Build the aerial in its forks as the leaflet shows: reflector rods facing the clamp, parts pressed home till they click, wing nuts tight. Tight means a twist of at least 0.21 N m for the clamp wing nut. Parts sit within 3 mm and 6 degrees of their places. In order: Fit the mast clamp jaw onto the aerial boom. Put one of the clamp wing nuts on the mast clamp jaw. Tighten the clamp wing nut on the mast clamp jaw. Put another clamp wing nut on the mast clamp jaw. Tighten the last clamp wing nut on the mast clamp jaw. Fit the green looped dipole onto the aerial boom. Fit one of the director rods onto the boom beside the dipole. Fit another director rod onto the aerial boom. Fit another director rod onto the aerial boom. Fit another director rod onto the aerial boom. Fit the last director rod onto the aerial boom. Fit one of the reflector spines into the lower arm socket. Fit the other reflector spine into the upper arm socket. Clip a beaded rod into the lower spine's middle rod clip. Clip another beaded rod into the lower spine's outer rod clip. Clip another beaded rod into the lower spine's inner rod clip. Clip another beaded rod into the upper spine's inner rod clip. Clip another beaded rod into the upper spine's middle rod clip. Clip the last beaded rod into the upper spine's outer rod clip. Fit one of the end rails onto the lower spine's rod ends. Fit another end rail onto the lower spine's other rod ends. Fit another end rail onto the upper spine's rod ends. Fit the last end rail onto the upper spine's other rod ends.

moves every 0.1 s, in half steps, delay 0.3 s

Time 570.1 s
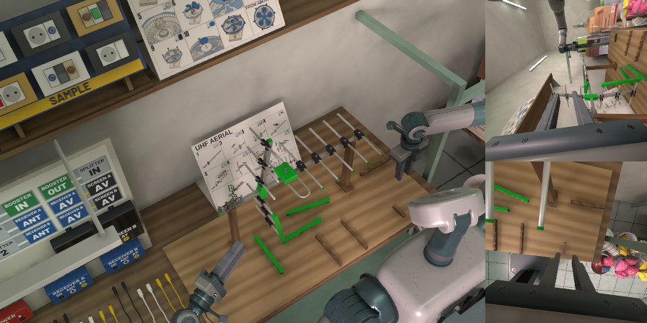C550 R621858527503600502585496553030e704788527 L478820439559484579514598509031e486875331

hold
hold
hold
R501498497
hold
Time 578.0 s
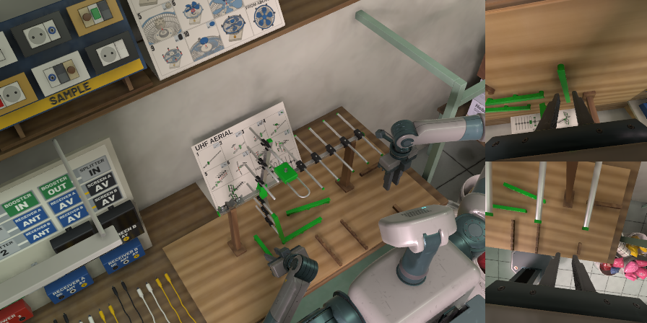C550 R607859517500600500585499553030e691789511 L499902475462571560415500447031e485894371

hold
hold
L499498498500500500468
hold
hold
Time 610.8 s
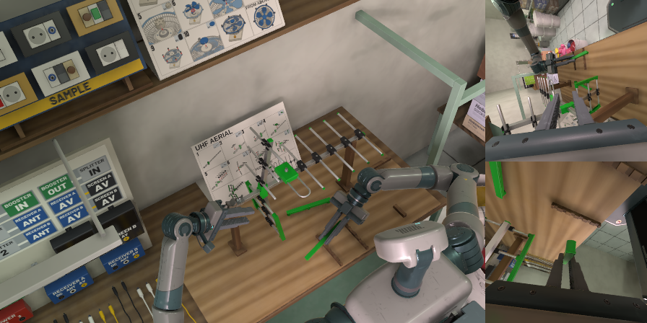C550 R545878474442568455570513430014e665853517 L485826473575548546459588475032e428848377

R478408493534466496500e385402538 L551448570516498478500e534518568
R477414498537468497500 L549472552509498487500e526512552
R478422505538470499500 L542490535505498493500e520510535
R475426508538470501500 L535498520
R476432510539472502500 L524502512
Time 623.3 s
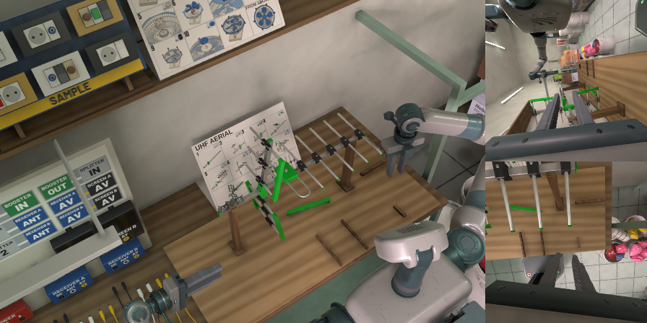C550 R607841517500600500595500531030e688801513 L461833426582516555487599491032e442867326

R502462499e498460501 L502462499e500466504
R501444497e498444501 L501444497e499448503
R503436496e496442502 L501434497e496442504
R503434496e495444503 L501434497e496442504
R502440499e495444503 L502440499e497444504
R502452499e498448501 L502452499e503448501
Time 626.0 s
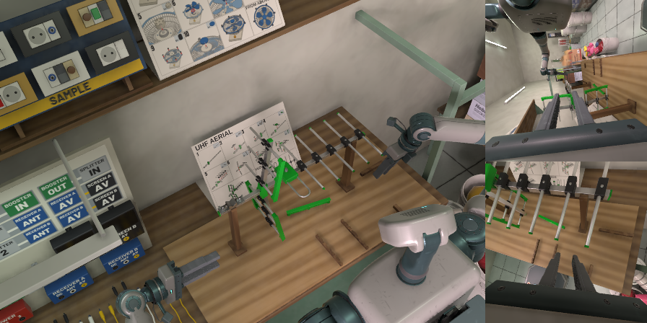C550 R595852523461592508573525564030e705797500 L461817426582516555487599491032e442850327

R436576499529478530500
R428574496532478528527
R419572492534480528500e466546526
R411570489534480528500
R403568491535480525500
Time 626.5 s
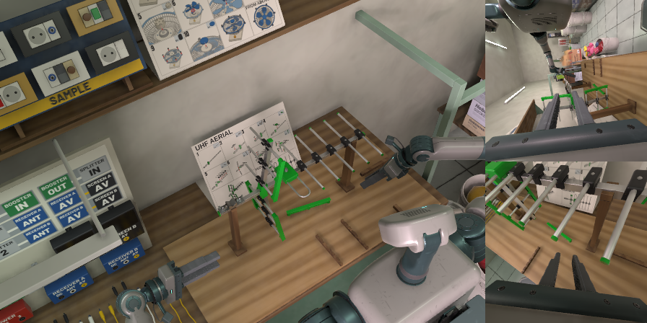C550 R584869525440579514553526580030e706804499 L461817426582516555487599491032e442850327

R396568494534478523500
R391566506533478521500
R391566519531478520500
R396560533524478517500
R404554540518480513500
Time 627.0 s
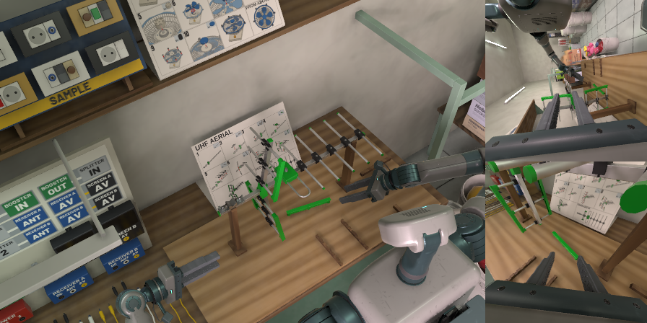C550 R566882524426564521538514591057e697815504 L461817426582516555487599491032e442850327

R425540538512484510500
R448528531508490507500
R471514519
R488504508
hold
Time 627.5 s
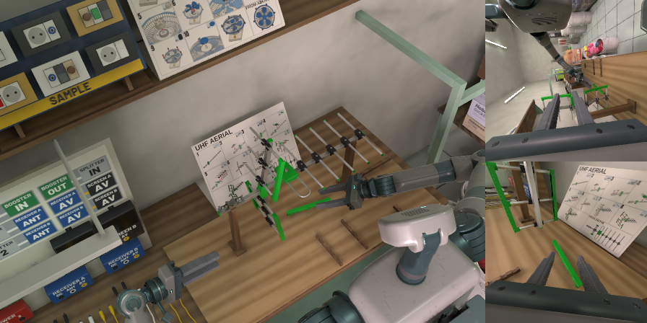C550 R544896531416551518521501598057e679831512 L461817427582516555487599491032e442850327

hold
hold
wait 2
R500508500
R500522500
R498538501 L504498498
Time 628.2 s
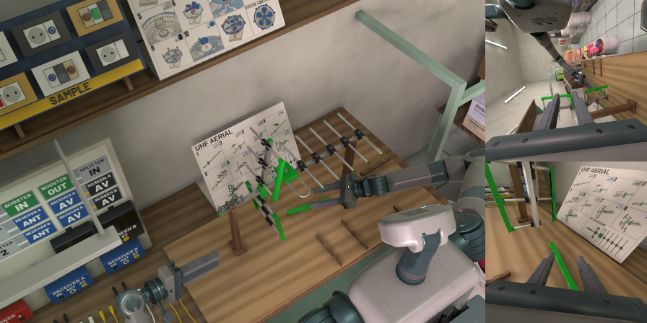C550 R541897533415550518520500598057e677832512 L461817426582516555487599491032e442850327

R500546500
R501544497
R502532499
R502518499
hold
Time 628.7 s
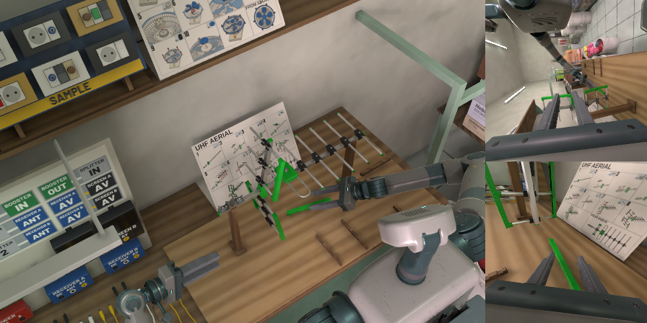C550 R541903533415550517520500598057e676837511 L461817426582516555487599491032e442850327

hold
R502498499502500499485
hold
R501498497
hold
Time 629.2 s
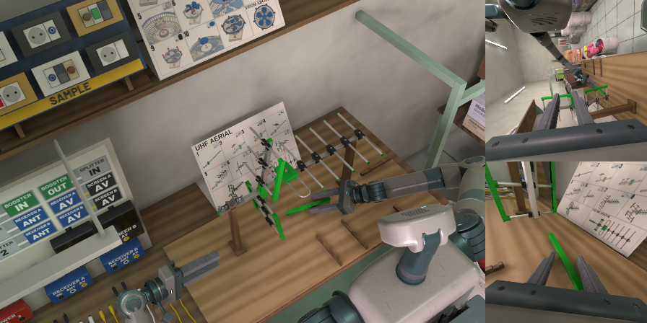C550 R541907533415550517520500598057e675838511 L461817426582516555487599491032e442850327

hold
hold
R502498499498500501485
hold
hold
hold
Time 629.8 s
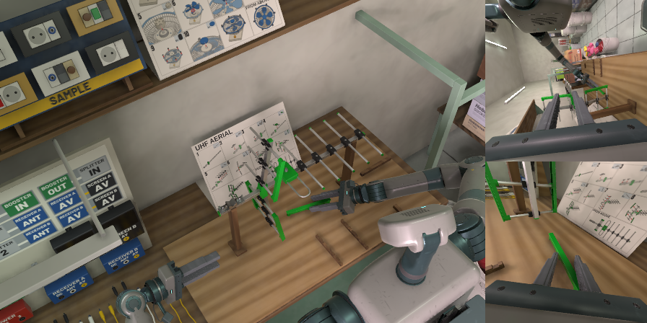C550 R541907533415550518520499598042e675838511 L461817426582516555487599491032e442850327

hold
R502498499502500499473
hold
hold
hold
hold
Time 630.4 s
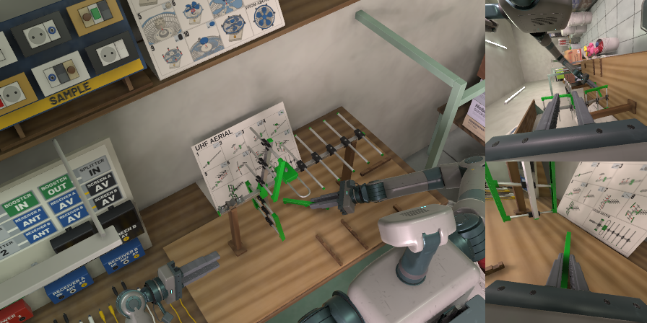C550 R541907533415550518520500598014e675838511 L461817426582516555487599491032e442850327

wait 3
R502488499 L508504507496502497500
R503476496 L518512518492502493500
R509456491498500501500 L532526536482504487500
R520444477494500501500 L544538552474506480500
R537436454487502500500 L552546563467506474500e492512547
R552436431479504497500 L556550570466506472500e496518554
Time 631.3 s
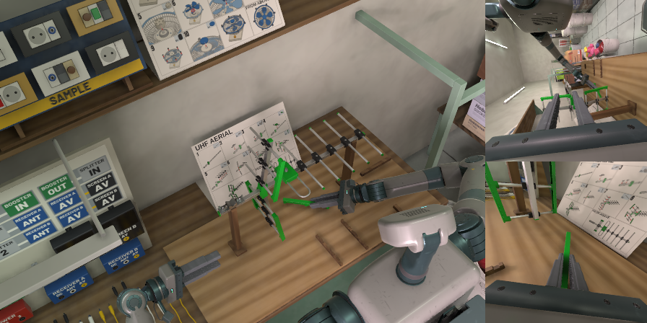C550 R541905533416550518520499598014e676836511 L462818428583516553489599488032e442851329

R560434416470504493500 L558550569463506472500e499522559
R557432408464504491500 L559550571463508472500e502528566
R548432413458504488500 L557552572463508472500e507532571
R538436420456504484500e520422508 L555552573464506473500e510534573
R525440429455502482500e503430514 L556550570464506473500e516536571
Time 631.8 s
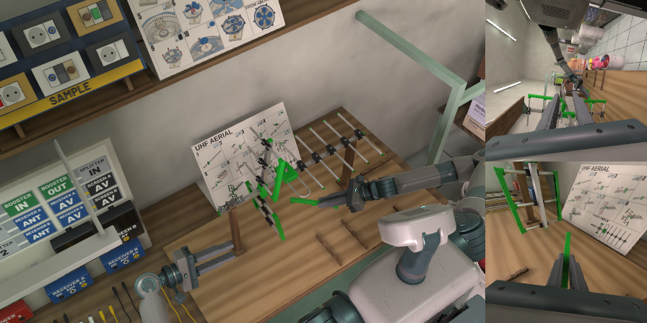C550 R550891522417554513523512597014e686824510 L473828442588511545506593464032e441855340

R513444433456502480500 L551546566467506474500e516534566
R498450434457502477500 L542538553474504480500
R483454435460504473500 L530526536481502485500
R465458430462506470500 L517514520
R449458427466508468500
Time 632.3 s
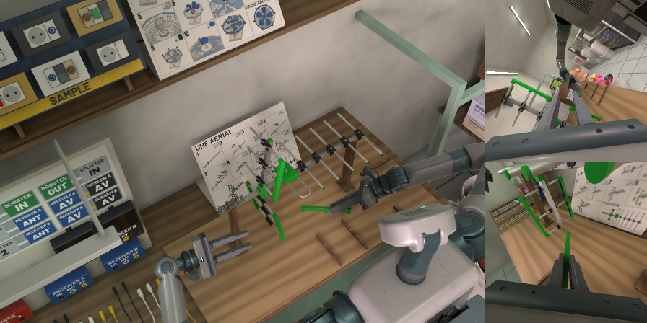C550 R556880507423564499529536589014e689812511 L484838456592504538520579443032e443861352

R432458420470512468500 L503500501498500501500
R422456416477514469500e343476562
R414454414485514470500e322470557
R412450415493514472500e312460546
R413444416498516474500e309446534
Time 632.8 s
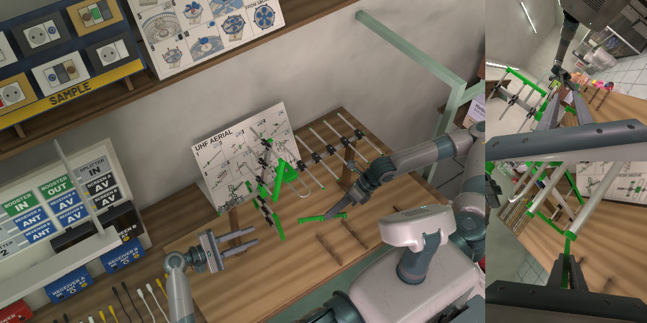C550 R546870491439577483545552573014e666805524 L488842461593502537524573436032e445863357

R416436419503518479500
R418430423506518481500 L501498497
R420422426510518484500
R421416432513518487500
R424414438517518489500
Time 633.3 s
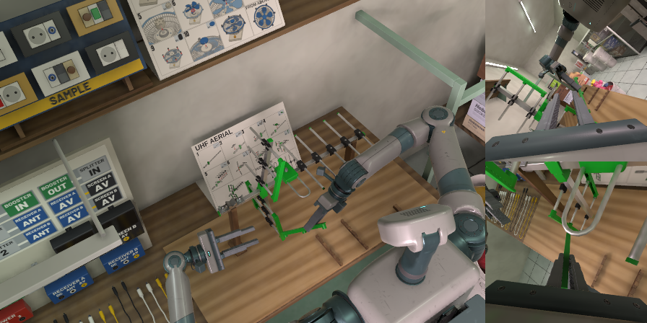C550 R529860476452586485561545565014e634797531 L488842461593502537524573436032e445864357

R424412447519518493500
R427416454521518496500
R441432467517514498500
R458452479513510500500
R479474490 L504498500
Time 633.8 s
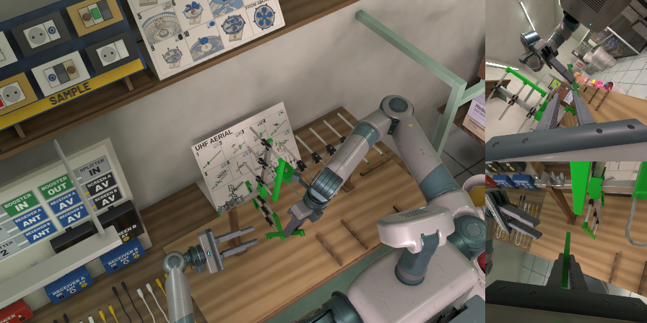C550 R512843462461592499573532560014e597777524 L487842461593502537524573436032e445864357

R492486497
hold
R502498499
hold
hold
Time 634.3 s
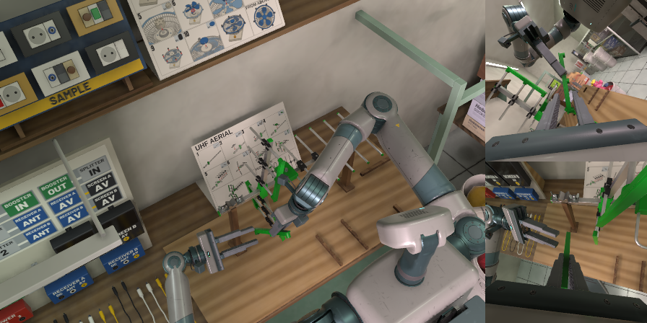C550 R503834458462592510578526557014e583766515 L487842461593502537524573436032e445864357

hold
hold
L504498500
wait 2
L509500504498502501500
L513504509496502502500
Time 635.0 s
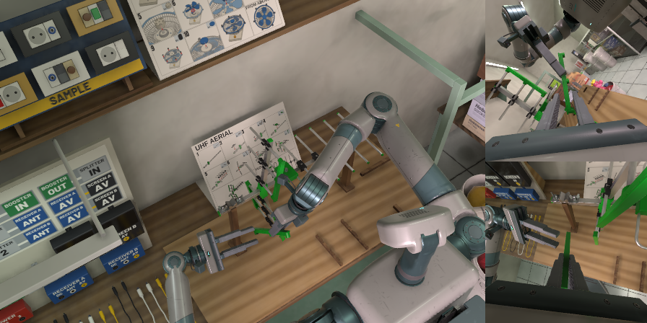C550 R503834458462592510578526557014e583766515 L488842461593502537524573436032e445864357

L522506516495502503500
L531508520495502503500
L538506521
L540504518
L536500513
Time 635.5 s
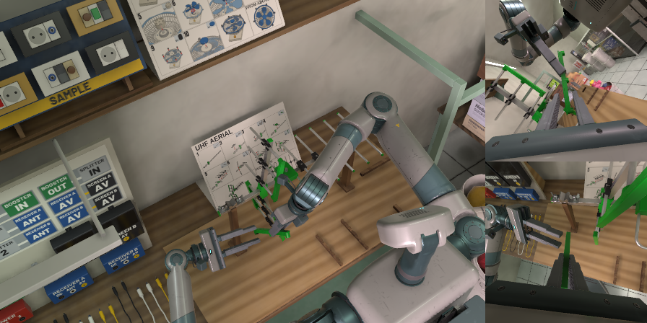C550 R503834458462592510578526557014e583766515 L490843463593504536523571434032e445864360

L529498508500500500500
L518498504
hold
hold
L504498498500500500468
